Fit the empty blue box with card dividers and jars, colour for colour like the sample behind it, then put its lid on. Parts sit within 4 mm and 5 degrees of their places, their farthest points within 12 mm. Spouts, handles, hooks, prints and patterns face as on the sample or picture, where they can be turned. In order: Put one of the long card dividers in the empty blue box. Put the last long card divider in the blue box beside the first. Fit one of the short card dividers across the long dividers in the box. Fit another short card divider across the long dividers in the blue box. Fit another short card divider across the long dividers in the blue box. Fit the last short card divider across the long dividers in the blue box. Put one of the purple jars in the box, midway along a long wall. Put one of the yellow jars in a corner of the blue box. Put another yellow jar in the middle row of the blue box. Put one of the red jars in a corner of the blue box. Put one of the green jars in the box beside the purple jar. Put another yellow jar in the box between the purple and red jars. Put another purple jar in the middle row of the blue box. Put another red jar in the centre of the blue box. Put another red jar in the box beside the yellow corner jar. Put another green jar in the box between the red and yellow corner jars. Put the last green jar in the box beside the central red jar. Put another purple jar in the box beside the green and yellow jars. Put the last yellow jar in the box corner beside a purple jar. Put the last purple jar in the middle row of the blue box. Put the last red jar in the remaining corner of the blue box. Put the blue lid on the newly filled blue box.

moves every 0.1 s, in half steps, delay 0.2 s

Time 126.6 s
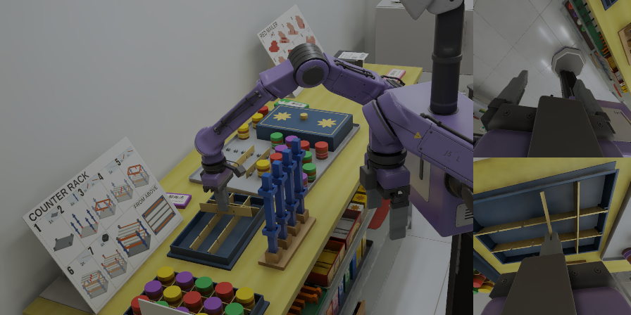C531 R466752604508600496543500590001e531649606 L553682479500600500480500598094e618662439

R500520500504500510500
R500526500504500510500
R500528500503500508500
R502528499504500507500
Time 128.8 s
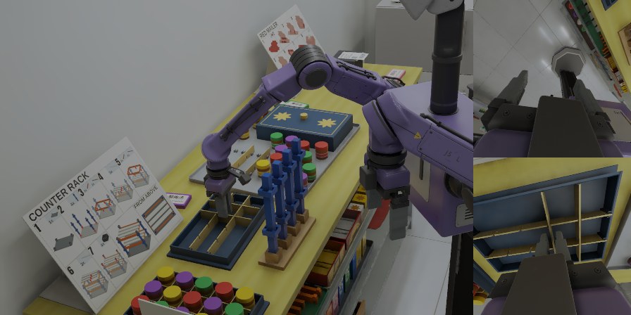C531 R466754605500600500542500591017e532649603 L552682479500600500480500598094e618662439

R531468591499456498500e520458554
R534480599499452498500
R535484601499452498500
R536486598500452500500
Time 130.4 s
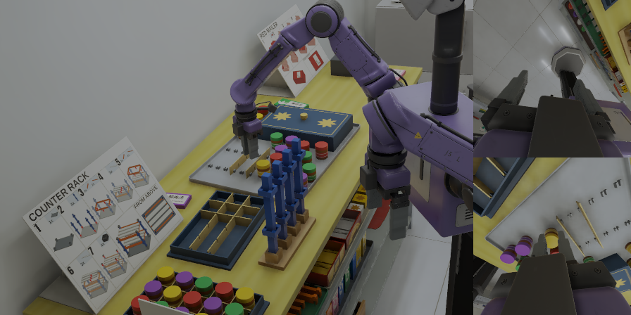C531 R488743665500600500442500582025e547632646 L553682479500600500480500598094e618662440

R534514596500452500500
R533514590503456501500
R526510571503464501500e518512540
R519508549502474499500e509508522
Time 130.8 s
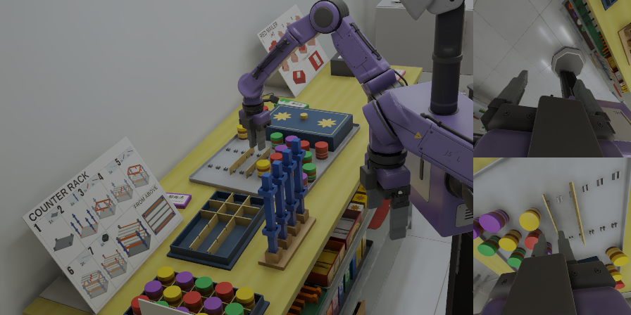C531 R494746681500600499422501563025e552635659 L553682479500600500480500598094e618662440

R511504529e501504509
R505502511500494500500e499502503
hold
hold
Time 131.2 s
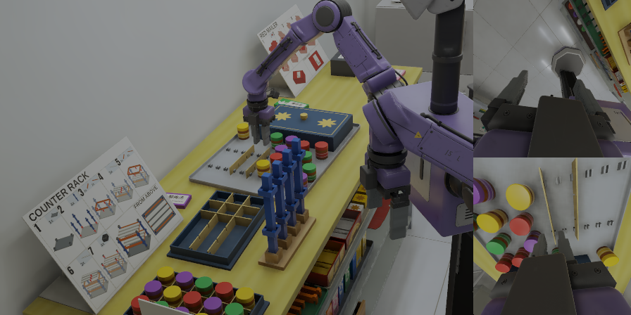C531 R497747689500600500414500551025e555636665 L553682479500600500480500598094e618662439

R500500500
hold
R497504495
R492510486
R482526471
R472546456
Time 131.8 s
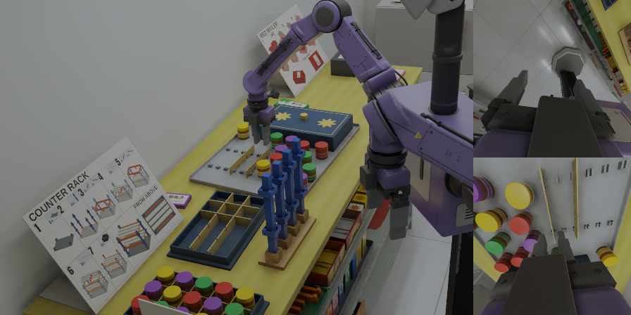C531 R497747689500600500414500551025e555636664 L553682479500600500480500598094e618662439

R474558455
R483562468
R493552485
R498536497
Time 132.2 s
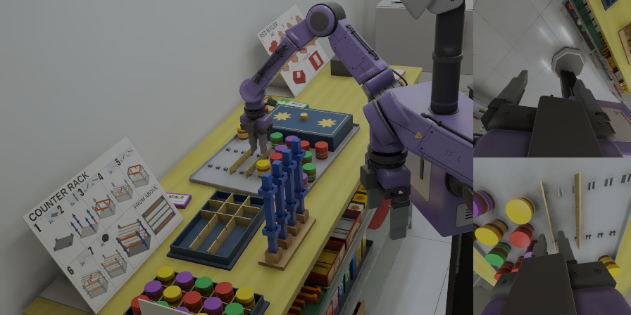C531 R493753684500600500414500551025e549639663 L553682479500600500480500598094e618662439

R500520500
hold
R499502498
hold
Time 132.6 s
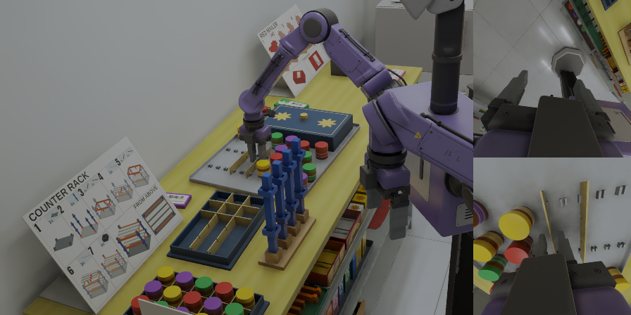C531 R492760682500600500414500551025e545643663 L553682479500600500480500598094e618662439

R500500500500500500475
hold
hold
hold
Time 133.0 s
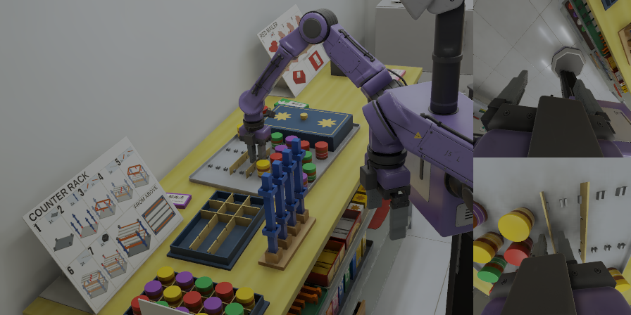C531 R492761682500600500414500551020e545643663 L553682479500600500480500598094e618662439

hold
hold
R500486500
R499468498
R497438492500504500500
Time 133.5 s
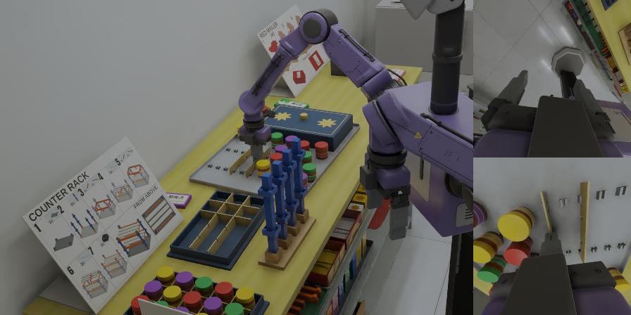C531 R492761682500600500414500551001e545643663 L553682479500600500480500598094e618662439

R494416483500508500500
R486414455500522500500
R476426428500534500500
R468448404500544500500
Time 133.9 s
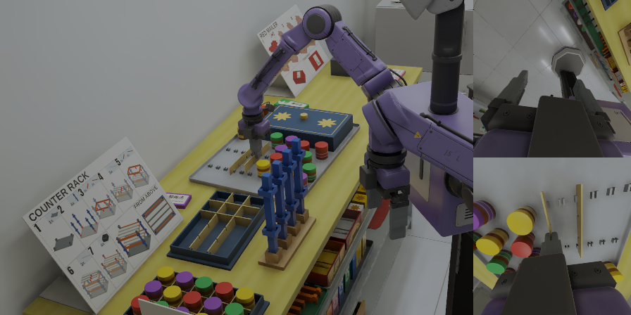C531 R492753681500600500415500552001e548639661 L553682479500600500480500598094e618662439

R463466396500548500500
R464482393500550500500
R464490393500550500500
R465494395500548500500
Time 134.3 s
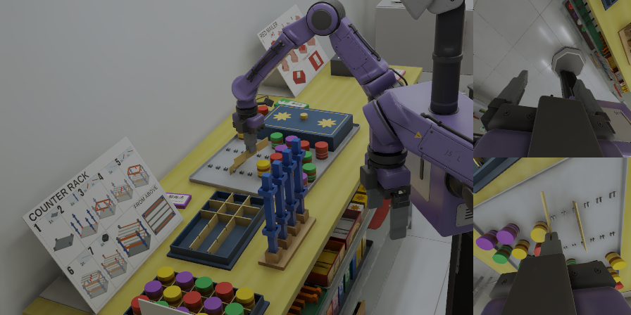C531 R487742668500600500428499569001e548633650 L553682479500600500480500598094e618662439

R464494393498548501500
R464496393498550501500
R464498393498550501500
R462502394500550500500
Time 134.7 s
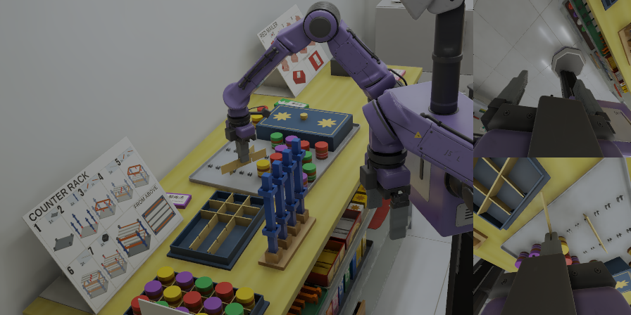C531 R481741650500600501450499587001e544632636 L553682479500600500480500598094e618662439

R462504394499550498500
R462508394498550501500
R465510395498550501500
R464514393498548501500
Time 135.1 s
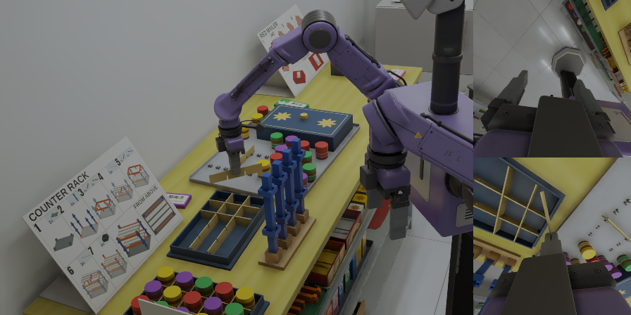C531 R475741633500600501477499597001e540634623 L553682479500600500480500598094e618662439

R465514395500548500500
R464514393500548500500
R465512395498550501500
R466512396498548501500
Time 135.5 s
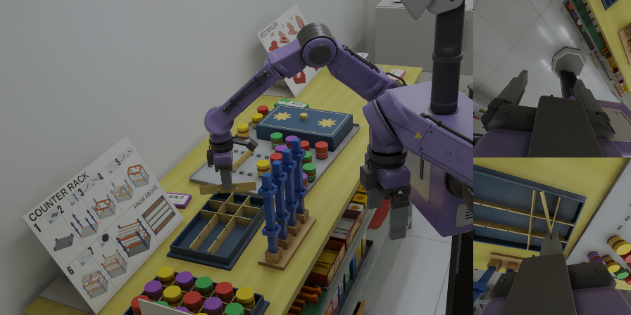C531 R468743616500600501505499600001e537640611 L553682479500600500480500598094e618662439

R467512403498546501500e484542460
R474510422498536501500e483534477
R481506443498526501500e486524490
R488504470500516500500e493512500
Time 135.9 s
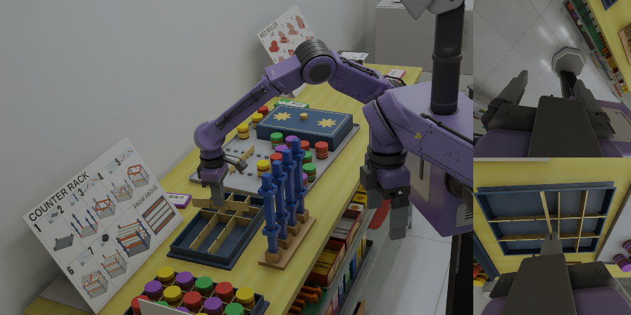C531 R463745599500600501532499595001e534647602 L553682479500600500480500598094e618662439

Re496506500
R499500498500502500500
hold
hold
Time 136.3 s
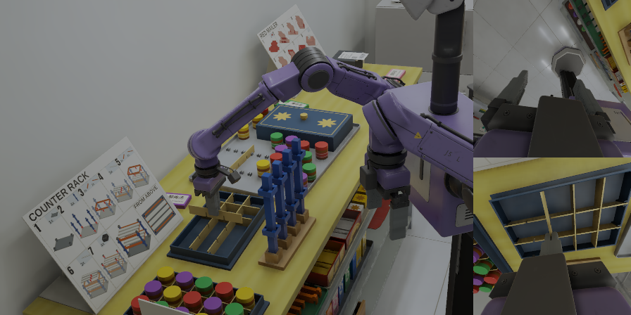C531 R460746591500600501543499590001e533650601 L553682479500600500480500598094e618662440

hold
R500502500498500497500
R502504499495500492500
R502518499493500488500
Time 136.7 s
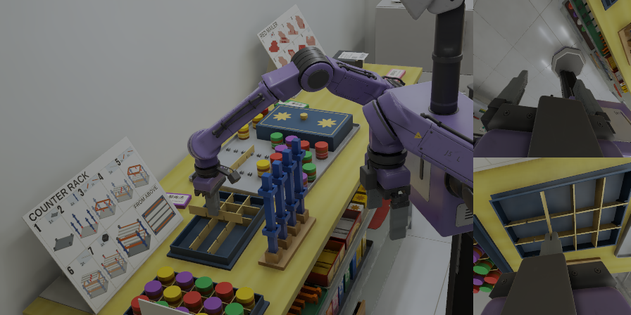C531 R460746591500600500543500590001e533650601 L553682479500600500480500598094e618662439

R503530501493500488500
R502538499
R500534500
R497526502
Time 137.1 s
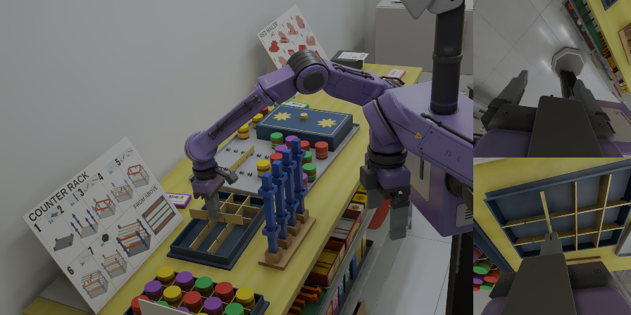C531 R460749591506600497543500590001e530652603 L553682479500600500480500598094e618662439

R493520504
R495518503502500503500
R497518502504500507500
R498520501504500510500
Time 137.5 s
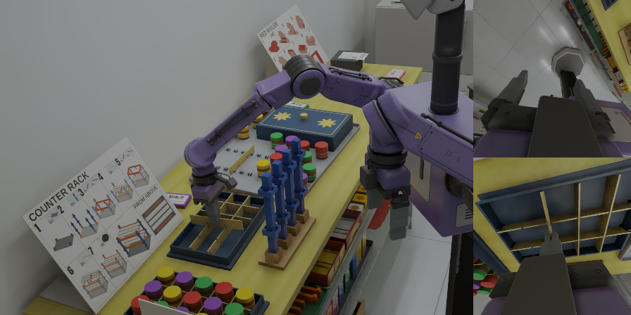C531 R460753591507600496543500590001e528656604 L553682479500600500480500598094e618662439

R500526500504500510500
R500530500503500508500
R501528502504500507500
R500524500
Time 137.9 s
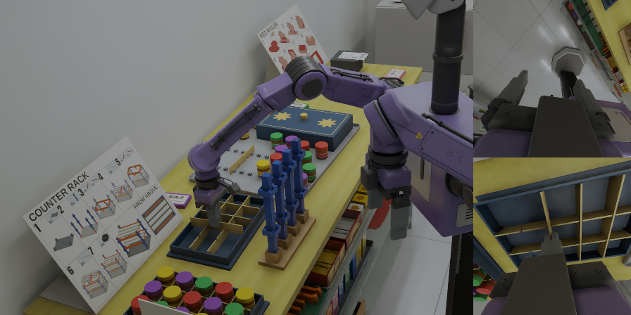C531 R460756591502600498543501590001e528656602 L553682479500600500480500598094e618662439

hold
hold
hold
R501500502500500500516
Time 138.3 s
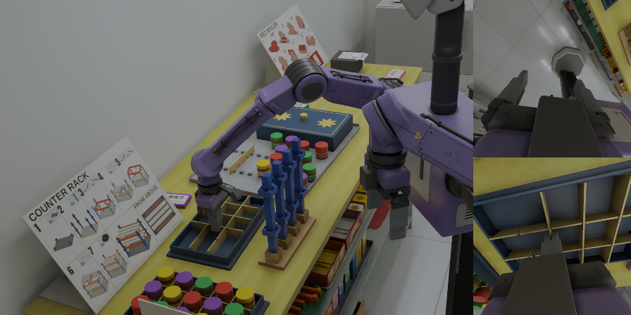C531 R460760591500600500543500590001e528657600 L553682479500600500480500598094e618662439

hold
R500500500
hold
hold
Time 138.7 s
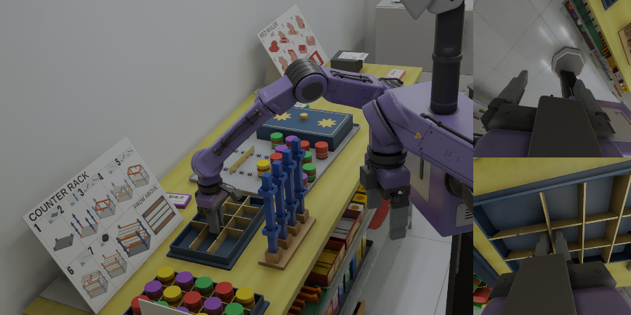C531 R460760591500600500543500590017e528657600 L552682479500600500480500598094e618662439

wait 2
R500488500
R501470502
R502442511500496500500
R506422525498490501508
